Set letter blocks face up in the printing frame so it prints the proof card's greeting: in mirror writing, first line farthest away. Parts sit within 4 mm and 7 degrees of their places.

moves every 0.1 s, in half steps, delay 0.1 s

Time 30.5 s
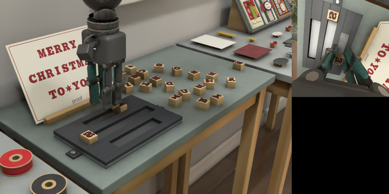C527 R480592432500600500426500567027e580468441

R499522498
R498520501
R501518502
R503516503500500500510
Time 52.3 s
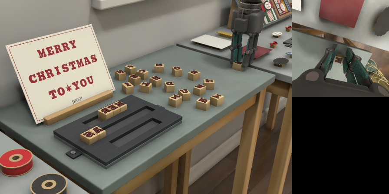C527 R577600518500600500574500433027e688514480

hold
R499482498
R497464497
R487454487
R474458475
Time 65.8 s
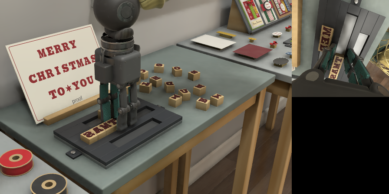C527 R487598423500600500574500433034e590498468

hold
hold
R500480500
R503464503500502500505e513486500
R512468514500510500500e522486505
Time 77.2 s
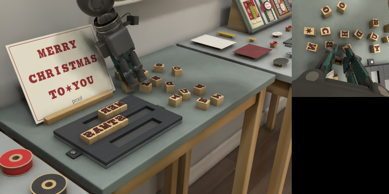C527 R494594473536591520548500412027e584496464

R501458467500492500500e509474492
R502468443500488500500e505472488
R503482422498484501500e500474484
R503492407499478498500e492476481
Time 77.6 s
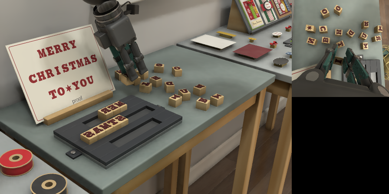C527 R494587459532592524558501418027e586490461

R502496399499476498500e488476479
R502502399500478500500e484480477
R501502408500480500500e482484479
R502504425499484498500e483490483
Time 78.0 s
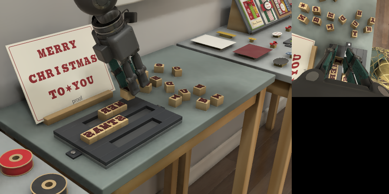C527 R494588438528591529571501429027e582485456

R502508443499488498500e486494486
R502510465499492498500
R500506482
R499502493498498501500
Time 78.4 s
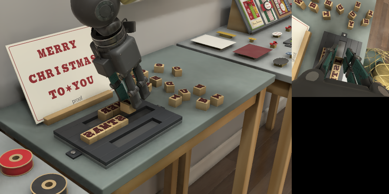C527 R495589431528591530574500433027e579484454

hold
R500500500
hold
hold
R500508500
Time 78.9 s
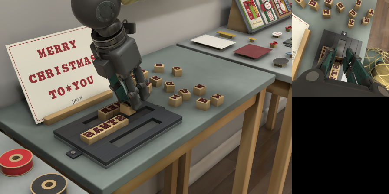C527 R495590431527591530574500433027e580484454

R502518499
R502522499
R499520498
R497520497e491514502
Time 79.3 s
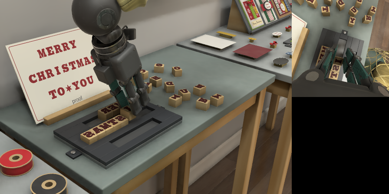C527 R495594431527591530574500433027e578486454

R496518495500500500510e493514504
R497510497500500500507
hold
R500500500
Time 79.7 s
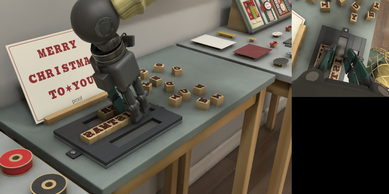C527 R494596430527591530574500433034e577488454

hold
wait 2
R500480500
R501462502501502502505
R512466508502510506500e526480507
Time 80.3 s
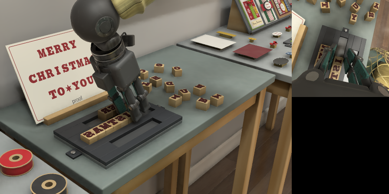C527 R494593431527591530574500433034e578485453

R525482518501522510500
R544494537501538517500
R560496546502552524500e585478536
R572496555500564528500e605482545
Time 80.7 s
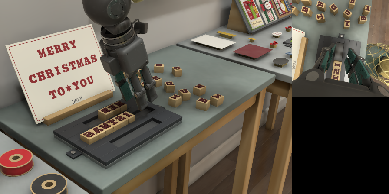C527 R503589438522594525553510416039e592481459

R578500562499572530500e617484543
R581500565498576528500e620486538
R580498564496576524500e621490532
R580500564495576522500e620494528
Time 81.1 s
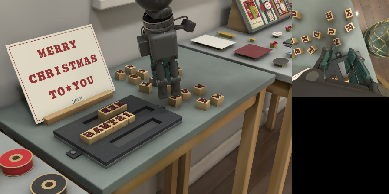C527 R518589450513598515504515401039e618478467

R578504562491576521500e619500523
R572504557491570518500e609504518
R564506551490562513500e594508513
R548508538492548509500e569508508
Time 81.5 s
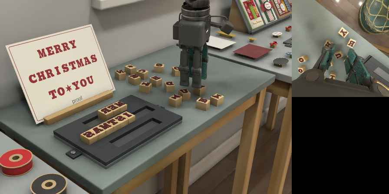C527 R535590463503600504450505414039e642478472

R532508526494532505500e545506504
R516504513498516501500e520504502
Re506500500
hold
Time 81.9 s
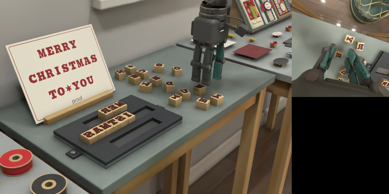C527 R541592468500600500433500426039e648480472

hold
hold
R499518498
R499536498
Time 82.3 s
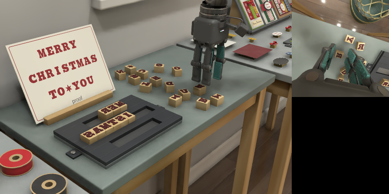C527 R541593468500600500433500426039e648480472

R499540498
R500530500
R502516499
hold
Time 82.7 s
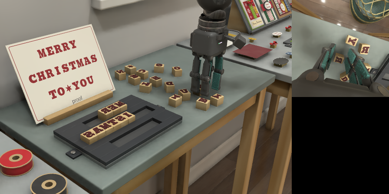C527 R541600468500600500433500426039e645482474

hold
R499498498500500500461
hold
R500500500
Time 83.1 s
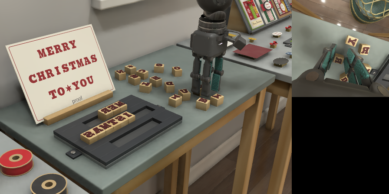C527 R541600468500600500433500426027e645482474

hold
hold
hold
R500482500e510500499
R496464498500502500500e515492496
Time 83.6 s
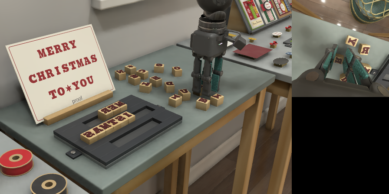C527 R541597468500600500433500426027e646482474

R487456490500510500500
R472460482500518500500
R449472467500532500500
R430484457500544500500e423470476
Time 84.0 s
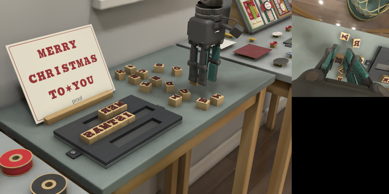C527 R533590462500600500420500440027e641476470

R415494448500554500500e403472472
R410498442500560500500e394472464
R407498439500562500500e391472453
R406498441501562502500e394474448
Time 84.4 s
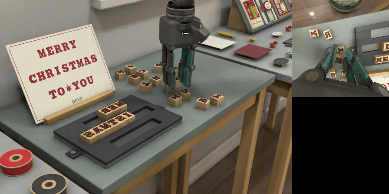C527 R513589450501600500402501481027e618470462

R406500441501562502500e396478444
R406500441501562502500e397482440
R406500441500562500500e401486434
R407500442500560503500e405490431
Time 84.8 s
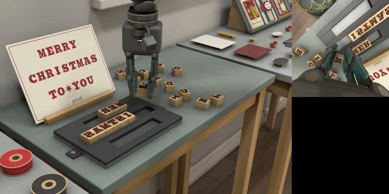C527 R495589438501600500403501523027e594466448

R413500445500556503500e412494433
R421500449501552502500e422498438
R436504457501544502500
R450508469500534500500
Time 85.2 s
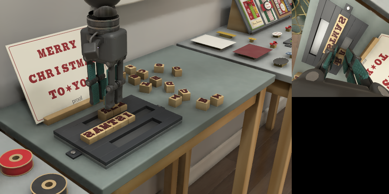C527 R477590427500600500419500558027e576465434

R469508482498522501500
R484506490500510503500
R495502497501504502500
R499500498
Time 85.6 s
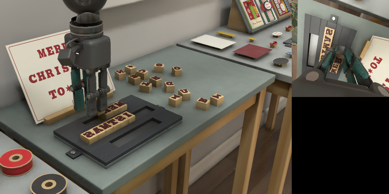C527 R472591424500600500426499567027e572466430

hold
hold
hold
R500508497
R500518497
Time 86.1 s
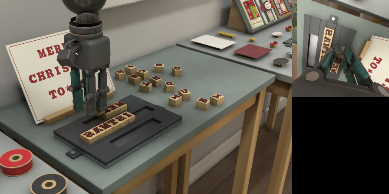C527 R472592424500600500426500567027e571466430

R502522499
R501520502e495514509
R501520502e496514511
R503518503500500500510e495510507
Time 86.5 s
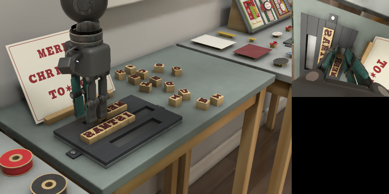C527 R472596424500600500426500567027e570468431

R503510503500500500507e497504503
hold
hold
hold
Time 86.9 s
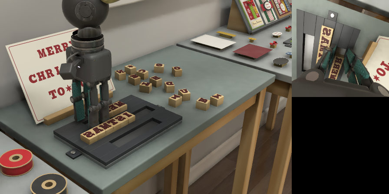C527 R473598425500600500426500567034e569469431

hold
R500480497
R503462500500500500505
R515466506500498500500
R533482511
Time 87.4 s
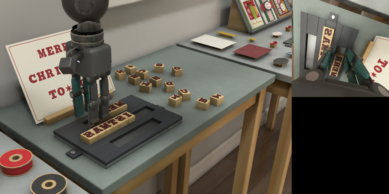C527 R474592425500600500425500566039e572466431

R556492521500496500500e548480523
R576494528500492500500
R594498534500490500500
R605500538499490498500e581472534
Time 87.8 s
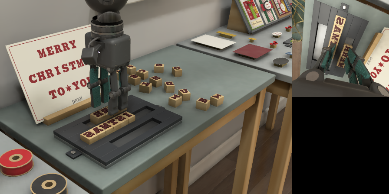C527 R487591430499600501423499563039e585460435

R606498539499490498500e587478539
R607500541499492498500e588480533
R606500539500492500500e587482529
R605500538502490499500e587484526
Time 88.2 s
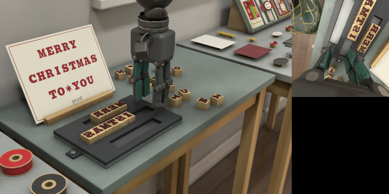C527 R514591439499600500418499557039e605455443

R596500534499490498500
R585502530499492498500
R563502523e553494510
R541500515500496497500
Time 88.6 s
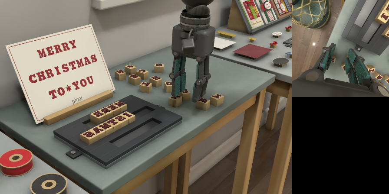C527 R532592446499600500415499552039e621453447

R521500509
hold
hold
hold
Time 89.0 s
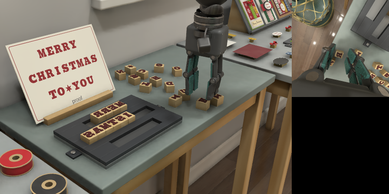C527 R535592447500600500414500551039e623453447

hold
R499520498500502500500
R499538498
R497540500e475514508
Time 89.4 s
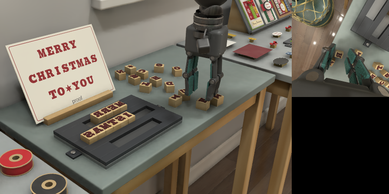C527 R535596447500600500414500552039e620454448

R499530498e482512507
R502516499e490506503
Re497500500
hold
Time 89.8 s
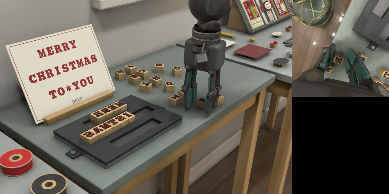C527 R535600447500600500414500552039e618455449

R500500500500500500461
hold
hold
hold
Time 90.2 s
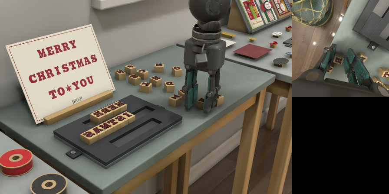C527 R535600447500600500414500552027e618455449

hold
hold
R499482498
R499464498e523488494
R496456498500490500500e531490500
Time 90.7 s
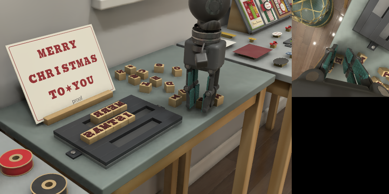C527 R534598447500600500414500552027e620454448

R490458498500476500500e528498508
R481468495500458500500e520512520
R474484491500442500500e510528531
R471496490500430500500e502538537
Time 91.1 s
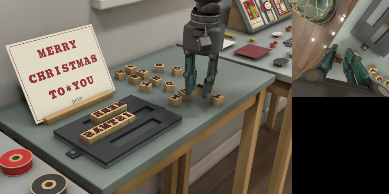C527 R531589446500600500403500524027e624457452

R468500490500422500500e498544541
R465500490498420501500e493546542
R465500490498420501500e491546539
R467500489500420500500e490546535
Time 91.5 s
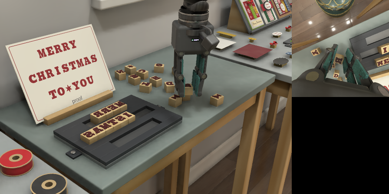C527 R523589443500600500407500464027e623466460

R467500489500420500500e486546530
R467500489498420501500e485544528
R465500490498420501500e483542527
R465500490500420500500e479544525
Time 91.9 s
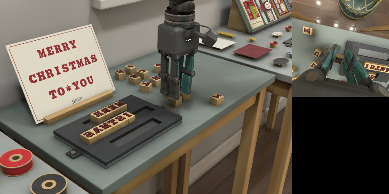C527 R516589441500600500444500417027e620476467

R466502487500420500500e480542522
R466500487500418503500e480540520
R467500489498418501500e479540518
R467500489500420500500e476538515
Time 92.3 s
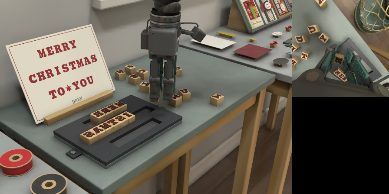C527 R510589439500600500495500400027e615485471

R465502490500422500500e475540513
R468502490500424500500e476536512
R471502490498432501500e476532509
R477504491500444503500e482528507
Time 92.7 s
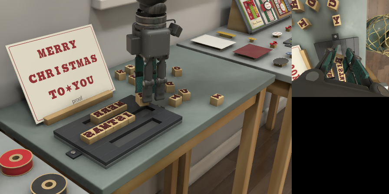C527 R502589437500600500551500414027e609493474

R482508494501456502500e484524506
R489508496500472500500
R495508497500486500500
R499504498500494500500
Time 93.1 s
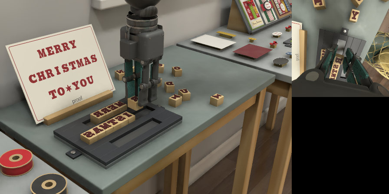C527 R499591436500600500573500432027e607497475

hold
hold
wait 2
R500508500
R498518501
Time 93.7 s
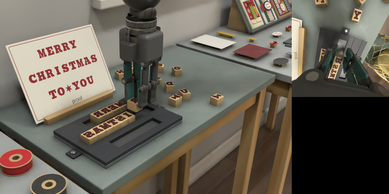C527 R499592436500600500574500433027e606497475

R498522501
R499520498
R499518496
R499518496500500500510e495514504
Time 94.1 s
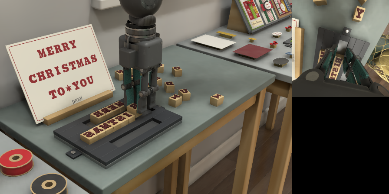C527 R499597436500600500574500433027e605499475

R497512497500500500507
hold
hold
hold
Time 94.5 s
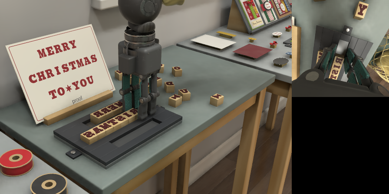C527 R498598435500600500574500433034e604500475

hold
R500480500
R501462502500500500497
R504466515
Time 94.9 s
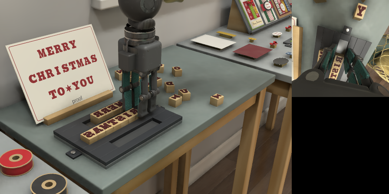C527 R498593436500600500574500433031e605498475

R509482532500502500500e523500509
R515492558500504500500e537510516
R521496579500504500500e545512520
R527498595500504500500e551512520
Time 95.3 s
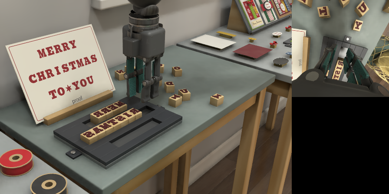C527 R502591450500600500573500431031e613499478

R529500603500504500500e552514519
R529502606500506500500e551516517
R529500606e547516516
R527498598502504499500e539512512
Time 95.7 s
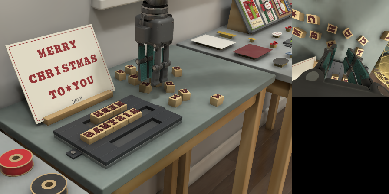C527 R509591473500600500570500429031e624503482

R524500584502504499500e530514511
R517502564501504502500
R510504544
R504502520
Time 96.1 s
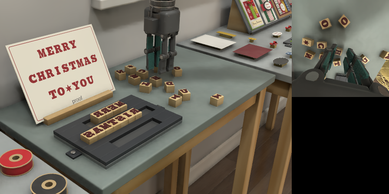C527 R512592485499600500569500427031e629505483

R501498504
hold
hold
hold
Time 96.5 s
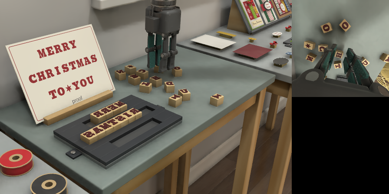C527 R513592486499600500569500427031e630505483

hold
hold
R499500498
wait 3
R500520500
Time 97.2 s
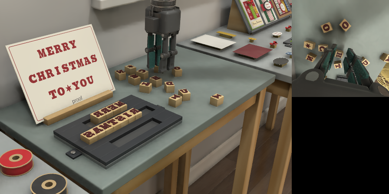C527 R512592486499600500569500427031e630505483

R498538501
R498540501e492524506
R500528500500502500500
R502516499
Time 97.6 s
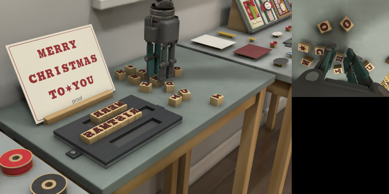C527 R512600486500600500568500427031e628509484

hold
R500500500
R500500500500500500469
hold
hold
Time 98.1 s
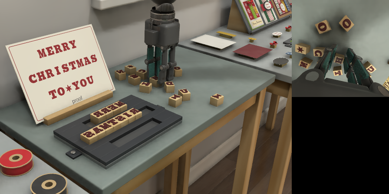C527 R512600486499600500568500427028e628509485

hold
hold
hold
R500482500
R500464497
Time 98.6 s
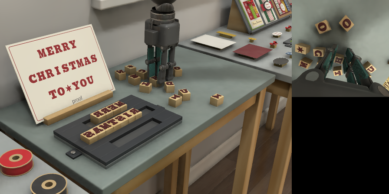C527 R512600486500600500568500427027e628508484

R496454483502498499500e502478493
R492456465
R486468439500496500500
R482482413e477480488
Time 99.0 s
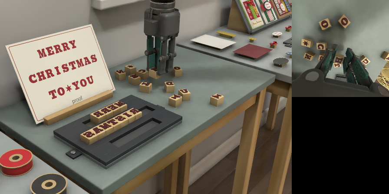C527 R511590481500600501569501427027e627503482

R478494396499494498500e466484487
R474498388499492498500e456482485
R476500390500494500500e456484485
R479502400500496500500e459488485
